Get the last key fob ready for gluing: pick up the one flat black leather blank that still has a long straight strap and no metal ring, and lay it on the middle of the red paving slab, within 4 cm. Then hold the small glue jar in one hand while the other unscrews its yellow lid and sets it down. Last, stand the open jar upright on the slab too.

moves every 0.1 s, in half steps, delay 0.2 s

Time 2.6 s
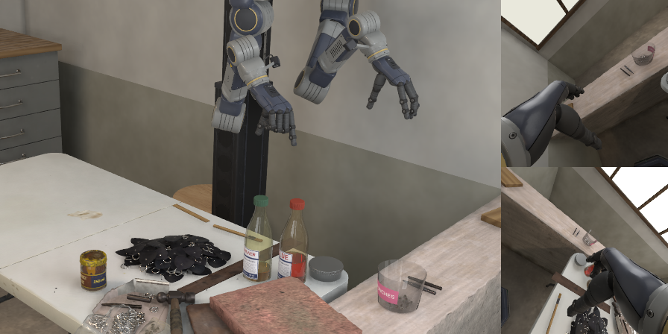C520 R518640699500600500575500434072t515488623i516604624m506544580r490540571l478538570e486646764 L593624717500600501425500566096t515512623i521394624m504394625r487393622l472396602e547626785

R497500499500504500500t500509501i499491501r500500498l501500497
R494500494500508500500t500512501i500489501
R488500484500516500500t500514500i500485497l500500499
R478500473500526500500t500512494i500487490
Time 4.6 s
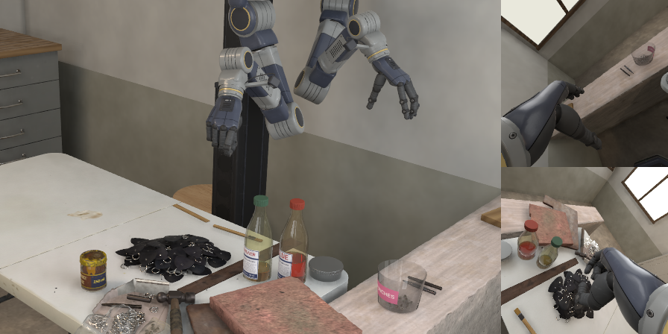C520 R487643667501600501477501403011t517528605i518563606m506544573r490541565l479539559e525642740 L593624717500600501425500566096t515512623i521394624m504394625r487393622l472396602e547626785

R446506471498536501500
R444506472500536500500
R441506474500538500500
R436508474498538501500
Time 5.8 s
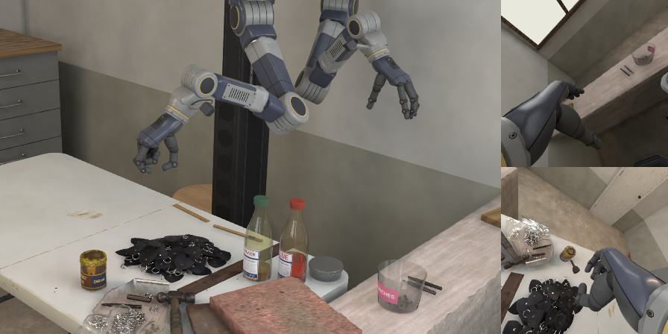C520 R444650649501600500411501454014t517527606i517567608m506544574r490541566l478539560e524627709 L593624717500600501425500566096t515512623i521394624m504394625r487393622l472396602e547626785

R412514485501538502500
R412514485499536503500
R415514483498536501500
R419514485498536501500
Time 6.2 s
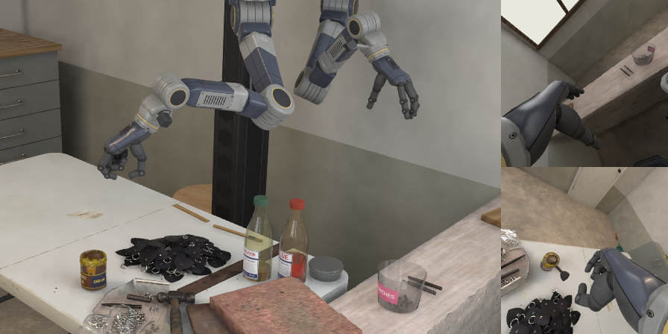C520 R425654644500600501402501480014t517527606i517567608m506544574r490541566l478539560e513620697 L593624717500600500425500566096t515512623i521394624m504394625r487393622l472396602e547626785

R434510490498528501500
R456506495498518501500
R477500498500510500500
hold
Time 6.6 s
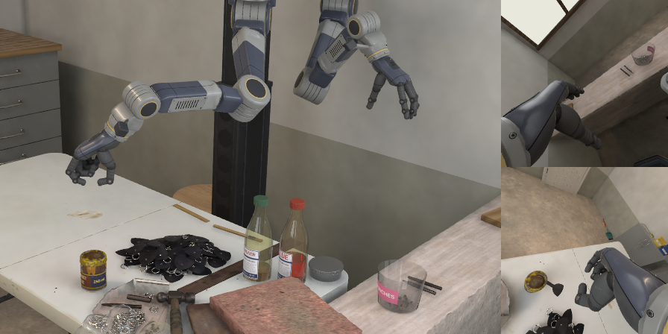C520 R409657641500600500400500503014t517527606i517567608m506544574r490541566l478539560e498613690 L592624717500600501425500566096t515512623i521394624m504394625r487393622l472396602e547626785

hold
hold
hold
hold
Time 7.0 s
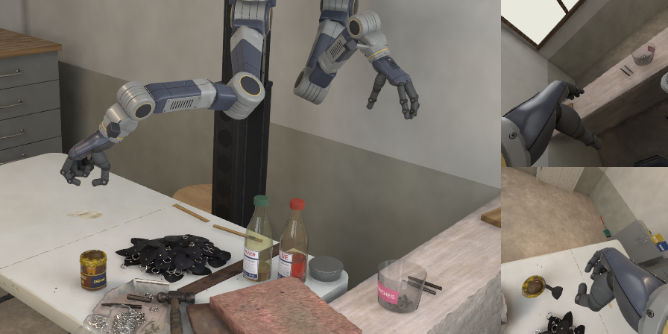C520 R407657640500600500400500506014t517527606i517567608m506544574r490541566l478539560e494611690 L593624717500600501425500566096t515512623i521394624m504394625r487393622l472396602e547626785

hold
R499498506
hold
R500498504
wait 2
L500500504
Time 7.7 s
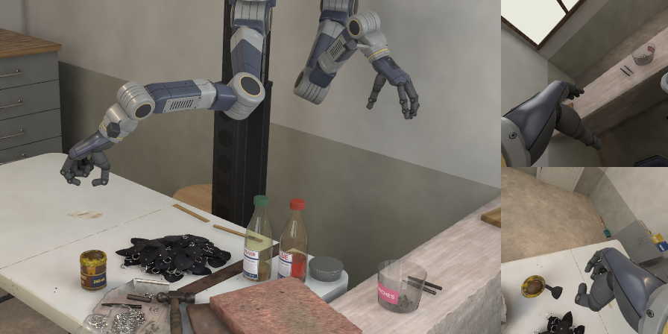C520 R407657641500600500400500506014t517527606i517567608m506544574r490541566l478539560e494611690 L593624717500600501425500566096t515512623i521394624m504394625r487393622l472396602e547626785

R499506503e501506497 L500508504e500508500
R499520503e501520497 L499522503e500522500
R501536502e500536500 L499536503e500536500
R501546502e498544501 L499548503e499544503
R499552503e497548502 L499554503e502548506
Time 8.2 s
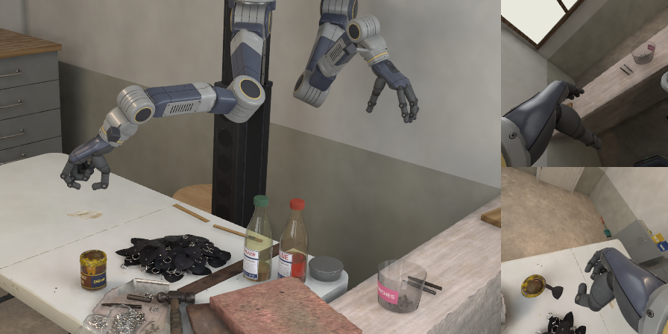C520 R407660641500600500400500506014t517527606i517567608m506544574r490541566l478539560e494613690 L593628717500600501425500566096t515512623i521394624m504394625r487393622l472396602e547629785

R500548504e497546502 L499548503e502546503
R500542504e498542501 L500540504e500542500
R499536503e499540498 L500538504e499538498
R499538503e499540498 L499538503e499540498
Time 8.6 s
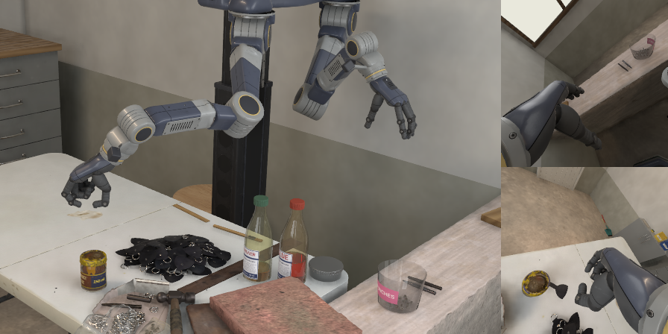C520 R407671641500600500400500506014t517527606i517567608m506544574r490541566l478539560e494623690 L592639717500600501425500566096t515512623i521394624m504394625r487393622l472396602e548639786

R499540503e499542498 L499540503e500542500
R501540502e500542500 L501540502e501542497
R501536502e499542498 L501538502e501540497
R499528503e501538497 L499530503e498536494
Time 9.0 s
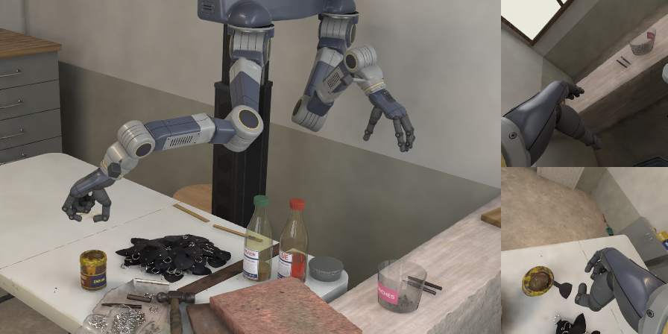C520 R407680641500600500400500506014t517527606i517567608m506544574r490541566l478539560e494633690 L592648718500600500425500566096t515512623i521394624m504394625r487393622l472396602e547648786

R499516503e499524498 L500518504e498522494
hold
L499498503
hold
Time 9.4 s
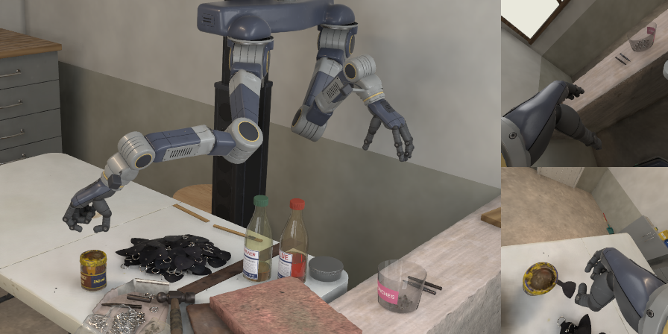C520 R407686640500600500400500506014t517527606i517567608m506544574r490541566l478539560e494640690 L593654717500600501425500566096t515512623i521394624m504394625r487393622l472396602e547656785

hold
hold
R500512500
R502528496
R504552491
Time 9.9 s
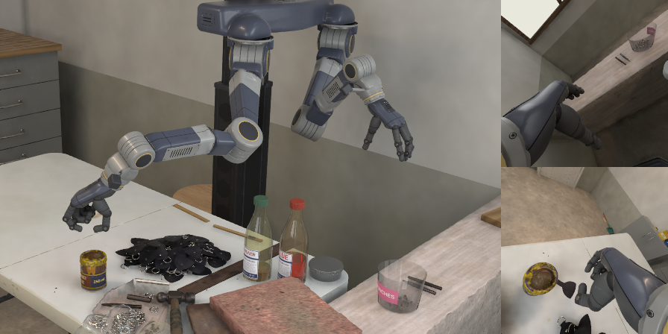C520 R407686640500600500400500506014t517527606i517567608m506544574r490541566l478539560e494640690 L593653717500600501425500566096t515512623i521394624m504394625r487393622l472396602e547656785

R505572485
R506578484
R504572488
R502556496498500501500
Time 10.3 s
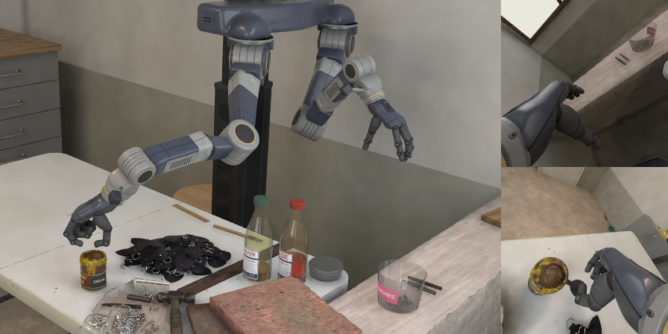C520 R408697638501600500400501506014t517527606i517567608m506544574r490541566l478539560e492643691 L593653717500600501425500566096t515512623i521394624m504394625r487393622l472396602e547656785

R501538502
R501524502
R499514503
hold
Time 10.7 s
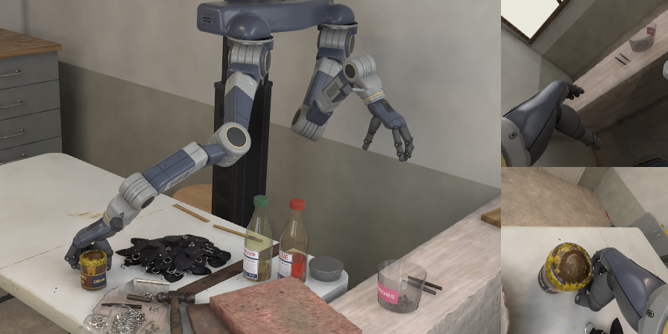C520 R409710636500600500400500506014t517527606i517567608m506544574r490541566l478539560e487645693 L592653717500600501425500566096t515512623i521394624m504394625r487393622l472396602e547656785

hold
R501498502
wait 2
R502502503
R502504503
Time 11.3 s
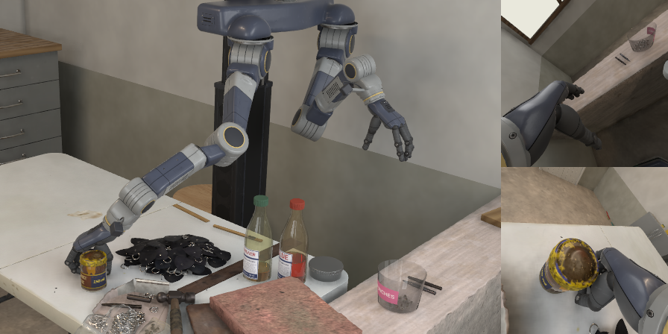C520 R408712636500600500400500506014t517527606i517567608m506544574r490541566l478539560e486645694 L593654717500600501425500566096t515512623i521394624m504394625r487393622l472396602e547656785

hold
Ri499501500
hold
hold
R500502504t500505500i500496501
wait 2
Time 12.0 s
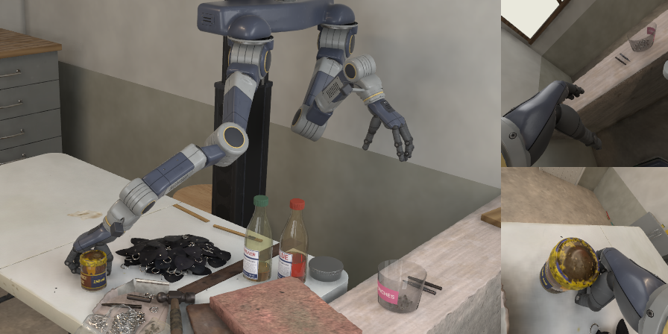C520 R408712636500600500400500506014t517527606i517568607m506544574r490541566l478539560e486645694 L593654717500600501425500566096t515512623i521394624m504394625r487393622l472396602e547656785

Rt501502500i501496500
Ri501496500
Rt500501500i500496500
Rt500502501i500496501
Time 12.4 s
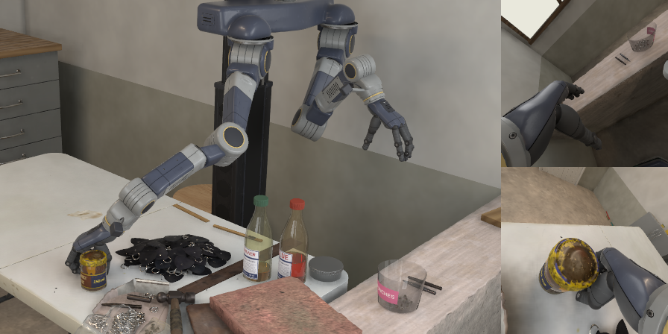C520 R408712636500600500400500506007t517532606i518564607m506544574r490541566l478539560e486645694 L593653717500600501425500566096t515512623i521394624m504394625r487393622l472396602e547656785

Rt500503501i500496501
R502502503t500503500i500496501
Rt500503500i500495501
Rt500499499i500499499
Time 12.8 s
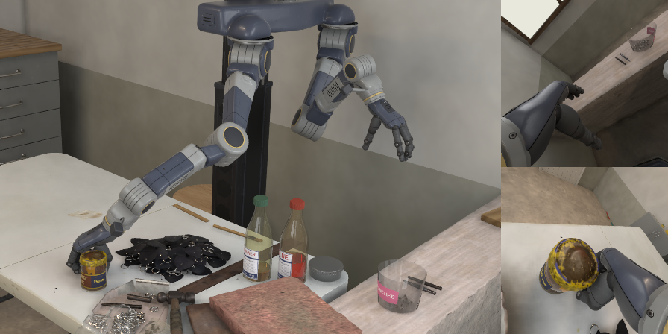C520 R408712636500600500400500506003t517534607i518559608m506544574r490541566l478539560e486645694 L593654717500600501425500566096t515512623i521394624m504394625r487393622l472396602e547656785

Rt501502498i501497498m500500498r500500499l501500499
Rm500500497r500500497l501500497
Rt501504498i501497499m500500497
Rm500500497r500500497
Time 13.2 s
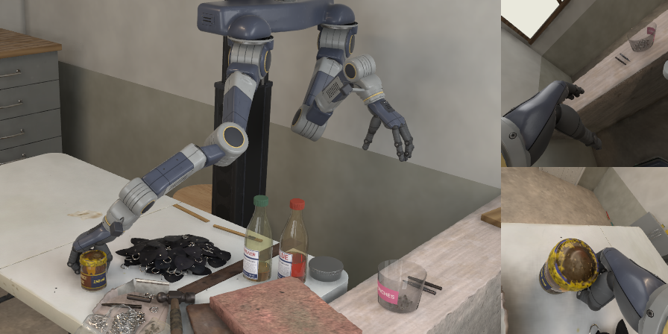C520 R408712636500600500400500506002t517534606i518558607m506544574r490541566l478539560e485645694 L593654717500600501425500566096t515512623i521394624m504394625r487393622l472396602e547656785

Rm500500497r500500497l501500497
Rm500500497
hold
Ri500496499m500500497r500500497l500501498
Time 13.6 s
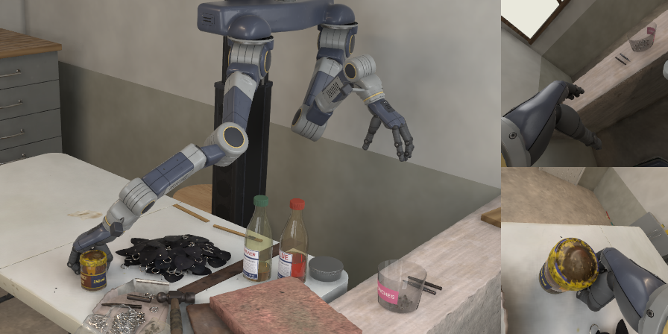C520 R408712636500600500400500506002t518534606i519558607m506544570r490540562l479539556e486645694 L593654718500600501425500566096t515512623i521394624m504394625r487393622l472396602e547656785

R502500503
R502496503
R502488503m500501498r500501499l500501499
R501476502
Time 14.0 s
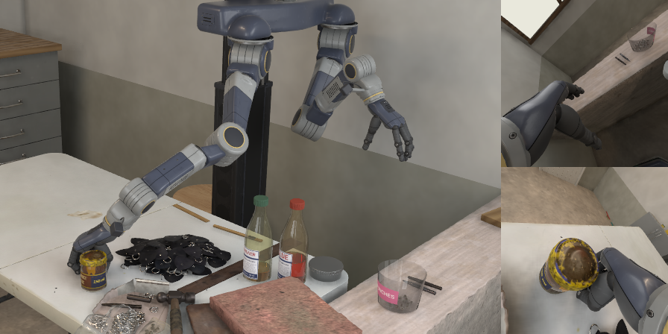C520 R408712636500600500400500506002t518534606i519557608m506544566r490540559l479540553e486645694 L593654717500600501425500566096t515512623i521394624m504394625r487393622l472396602e547656785

R499456503
R500432504r499501499e523482483
R501414502
R499406503
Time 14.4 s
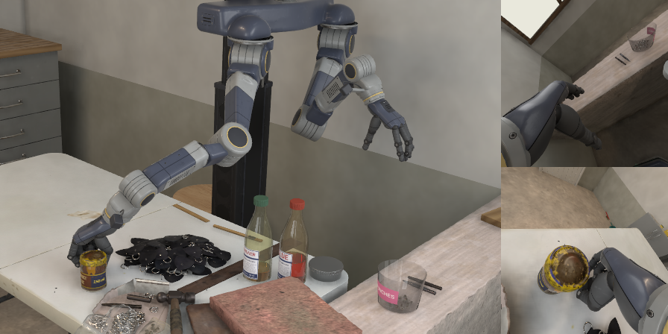C520 R408705636500600500400500506002t518534606i518557608m506545565r490541558l479541552e488645693 L593653717500600501425500566096t515512623i521394624m504394625r487393622l472396602e547656785

R506404501500496500500
R520408494500490500500
R541430486502482499500
R565462475500472500500
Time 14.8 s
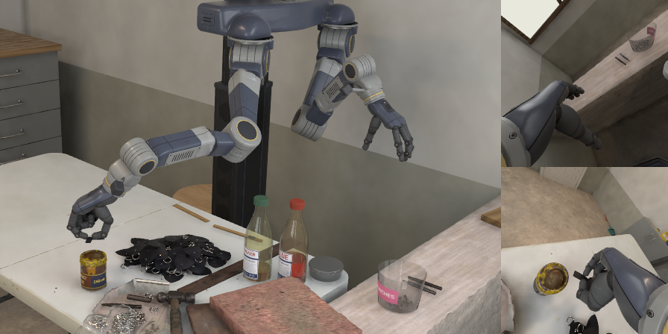C520 R410686636500600500400500504002t518534606i518557608m506545564r490542557l478541552e493640689 L592654717500600501425500566096t515512623i521394624m504394625r487393622l472396602e547656785

R578486470500466500500e558508506
R582496469500464500500e556510510
R579498468500464500500e551512513
R581500470500462500500e545512514
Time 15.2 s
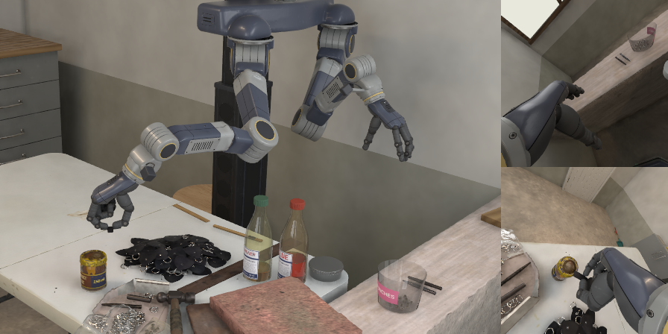C520 R424678630500600500402500482002t518534606i518557608m506545564r490542557l478541552e504639689 L593654717500600501425500566096t515512623i521394624m504394625r487393622l472396602e547656785

R581500470500462500500
R581498467500464500500
R581500467499464498500
R581500470499464498500
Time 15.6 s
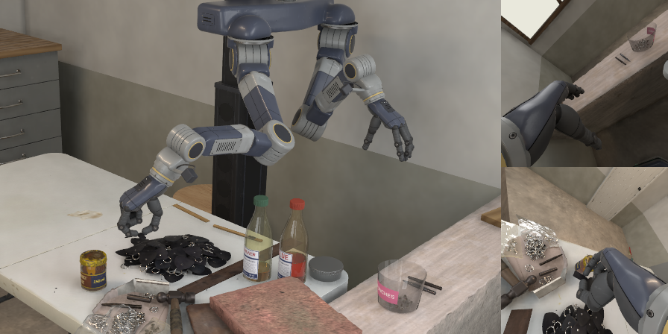C520 R442678622499600500410500456002t518534606i518557608m506545564r490542557l478541552e515642692 L593653717500600501425500566096t515512623i521394624m504394625r487393622l472396602e547655785

R581500470500462500500
R579498468500462500500
R579498468499464498500t499503499r500501500e525494506
R582500469499464498500
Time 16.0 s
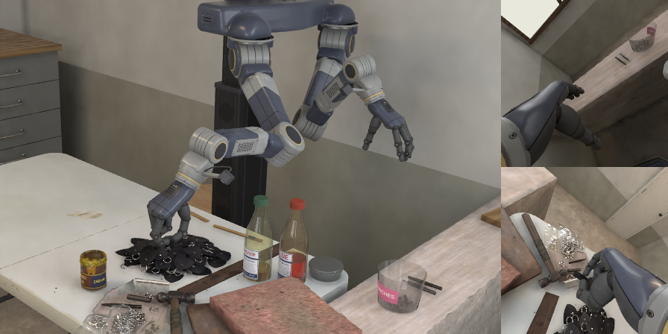C520 R459679615499600500426500432002t518534606i518557608m506545564r490542557l478541552e521644696 L593654717500600501425500566096t515512623i521394624m504394625r487393622l472396602e547656785

R582498469500464500500
R579498468500464500500t500504498i501495497
R581498467499462498500
R582498469499462498500
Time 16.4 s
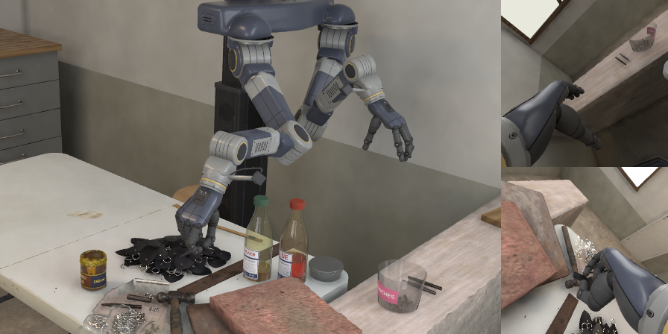C520 R477679608499600500447500415003t517534607i518557608m506545564r490542558l479541552e526643697 L593654717500600501425500566096t515512623i521394624m504394625r487393622l472396602e547656785

R581498470499464498500
R579500468500464500500
R579498468500464500500e507476488
R581498470499464498500
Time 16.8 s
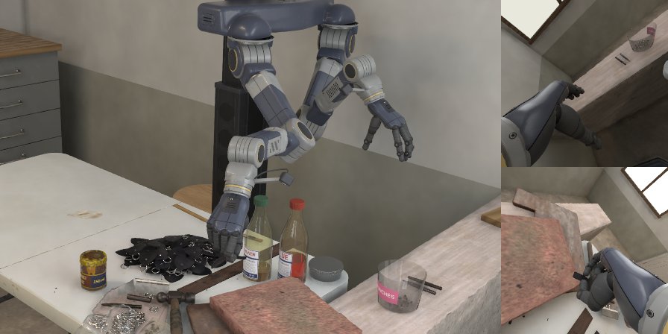C520 R495679600500600500473500404003t517534607i519557608m506545564r490542558l479541552e528642697 L593654717500600501425500566096t515512623i521394624m504394625r487393622l472396602e547656785

R582504469499464498500
R578518470497468499500
R567534474497476499500
R550550482500486500500
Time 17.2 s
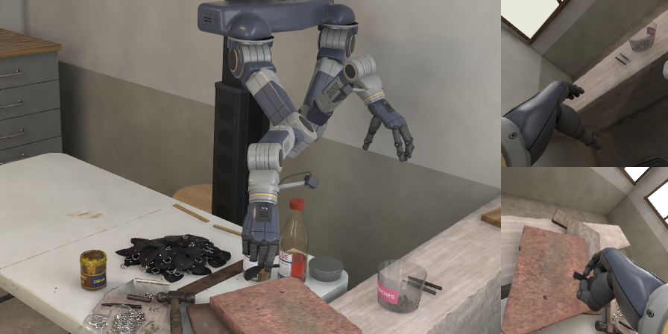C520 R513680593500600501500501400003t517534607i519557608m506545564r490542558l479541552e528637694 L593654717500600501425500566096t515512623i521394624m504394625r487393622l472396602e547656785

R535558487499494498500
R525562491
R517556496
R507540500
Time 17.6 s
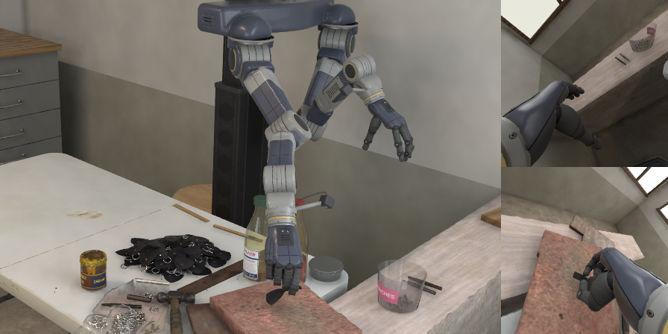C520 R524692588500600500510500401003t517533607i519557608m506545564r490542558l479541552e524635691 L593654717500600501425500566096t515512623i521394624m504394625r487393622l472396602e547656785

R499526503
R500516504
R500508504
hold
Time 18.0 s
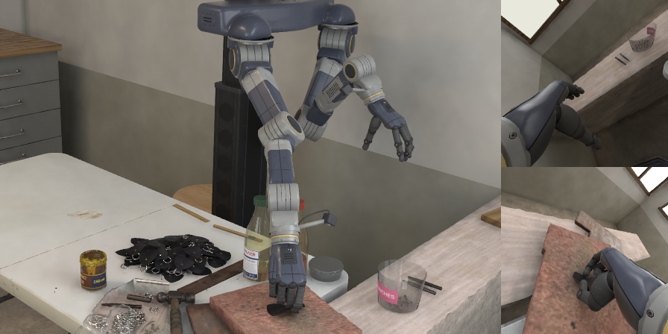C520 R525701587500600500510500400003t517533607i519557608m506545564r490542558l479541552e520635690 L593654717500600501425500566096t515512623i521394624m504394625r487393622l472396602e547656785

hold
hold
hold
hold
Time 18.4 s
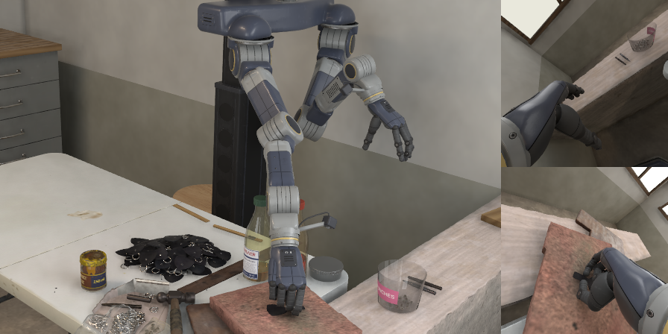C520 R525702587500600500510500400003t517533607i519557608m506545564r490542558l479541552e519635690 L593654717500600501425500566096t515512623i521394624m504394625r487393622l472396602e547656785

R499494506
hold
hold
hold
Rt501503499i501497499
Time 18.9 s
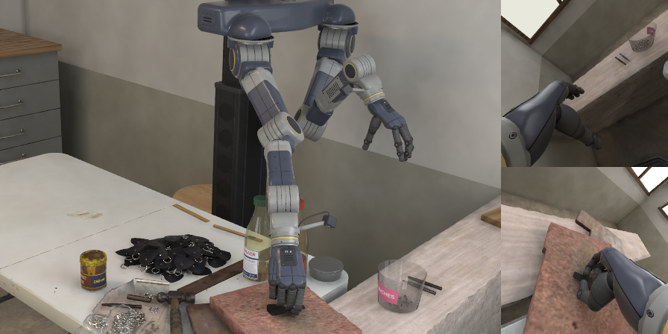C520 R525701588500600500510500400003t517533607i519557608m506545564r490542558l479541552e520636690 L593654717500600501425500566096t515512623i521394624m504394625r487393622l472396602e547656785

Rt500501500i500499500
Rt500499500i500501500
Rt500498500i500503500
Rt500496501i500504500
Rt500492501i499510500m500499504r500499502l500499502
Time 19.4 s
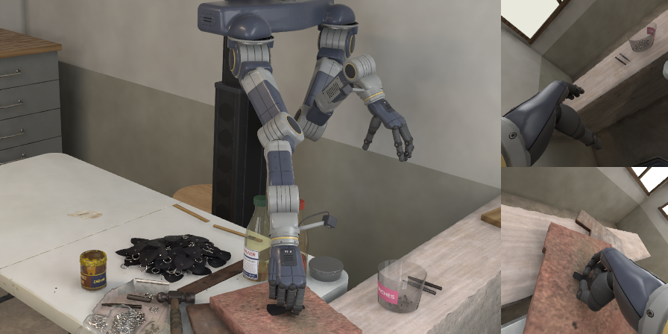C520 R525701588500600500510500400003t517533607i519557608m506545564r490542558l479541552e520636690 L593654717500600501425500566096t515512623i521394624m504394625r487393622l472396602e547656785

Rt500494501m500500506r500499504l501498503
Rt500497499m500500506r500500504l500499505
Ri499502500m500500506r500500504
Rl500500503
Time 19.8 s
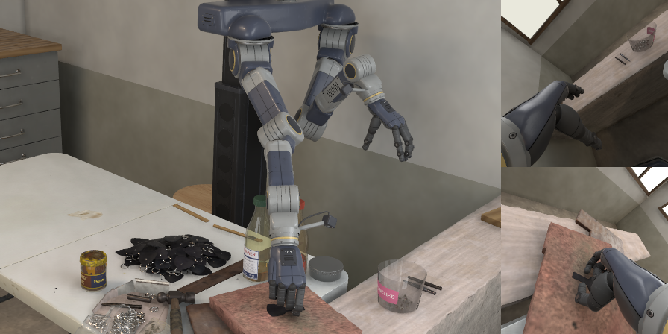C520 R525701587500600500510500400014t517526608i518566608m506544568r490542559l478540554e520636690 L593654717500600501425500566096t515512623i521394624m504394625r487393622l472396602e547656785

Rr500500502
Rr500500502l501500502
Rm500500501
Rr500499501
Rr500499501
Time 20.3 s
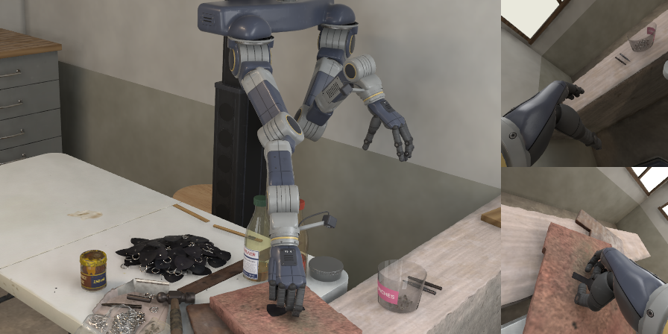C520 R525701587500600500510500400015t517526607i517568608m506544574r490542564l479539559e520636690 L593654717500600501425500566096t515512623i521394624m504394625r487393622l472396602e547656785

Rt499496500i499504500 L499500503
R499488506t498488502i498512502r500499501 L497502502495500503500
R499476506t497484510i498520514 L491506501493502507500
R499458506t499481516i499518517 L483512499487504513500
R496440505500502500500t500484514 L475518497480506520500
R484422508500504500500t501490508i500506505 L469522496477506524500
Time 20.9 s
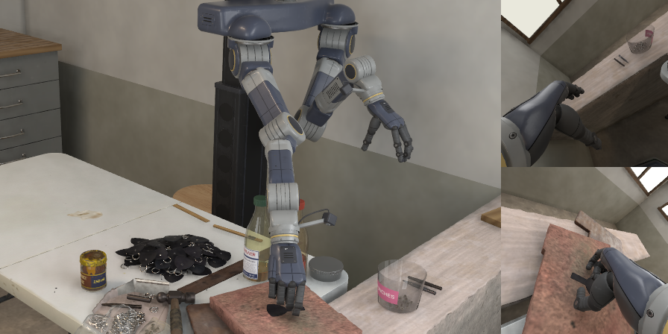C520 R525699588500600500510500400030t516516610i515579613m506544574r490540566l479539560e521636691 L592654717498600498426500567096t515512623i521394624m504394625r487393622l472396602e547656786

R470410512500506500500t501497502i500503501e525484503 L468522494476506525500
R454412517500508500500t501499501e522482500 L468522494474506526500
R441424523501510502500t500499500 L468524494474506526500
R423450528501510502500t499499500 L468524494476506525500
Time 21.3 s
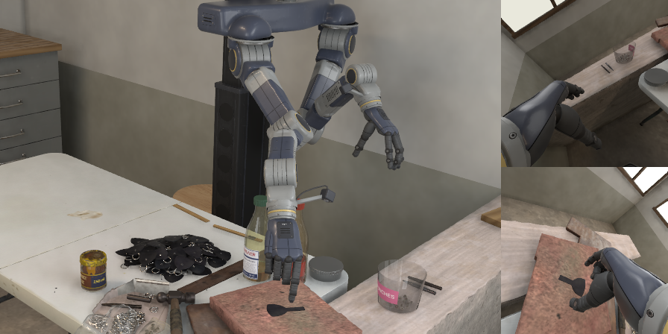C520 R522684589501600499507499400053t516501624i515593626m506544574r490540566l479539560e527634692 L585659715481597482429499570096t515512623i521394624m504394625r487393622l472396602e546661792

R408474530500510500500 L468524494476506525500
R400492533502510499500t499500500 L467524493476506525500
R401498534502508499500 L467526493476506525500
R402498532500508500500 L470526493474506526500e514524555
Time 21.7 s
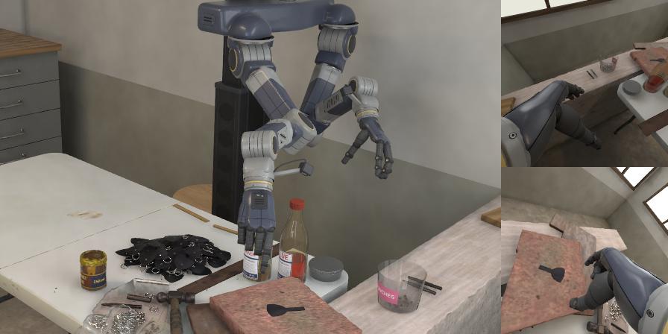C520 R506672594500600499499499400053t516500624i515593625m506544574r490540566l479539560e527635693 L577664712462586466433499574096t515512623i521394624m504394625r487393622l472396602e547667803

R403498533501508502500e473504491 L470526493474506526500
R403496533501510502500e470500490 L467526493476506525500
R402496532500510500500e465500489 L467526493476506525500
R400498533500508500500e459500488 L467526493474506526500
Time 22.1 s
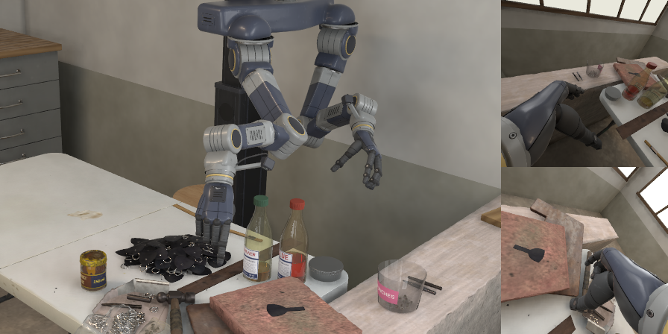C520 R484673600500600500493500400053t515500624i515593625m506544574r490540566l479539560e522637691 L569669709445570454436501577096t515512623i521394624m504394625r487393622l472396602e550673815

R401498534500508500500 L467526493474506526500
R403496533500510500500 L467526493474506526500e540508541
R403498533500510500500 L466526491474506526500e533506529
R402496532500508500500 L467528493477506527500
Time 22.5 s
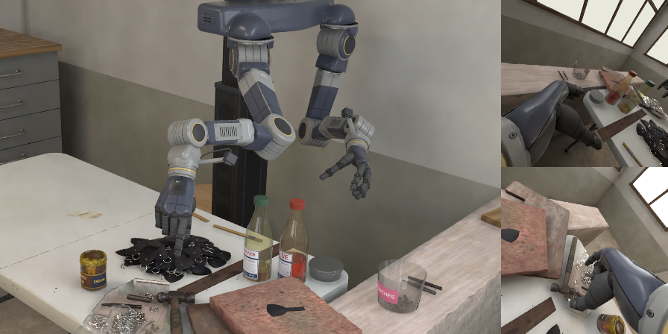C520 R460672608500600500485500401053t515500624i515593625m506544574r490540566l479539560e511637689 L560675707430546445440504580096t515512623i521394624m504394625r487393622l472396602e560676829

R402498532500508500500 L464528492477506527500
R404498532498508501500 L466526491476506525500
R407498533498508501500 L467526490476506525500
R411496531500508500500e443482496 L470524490476506525500
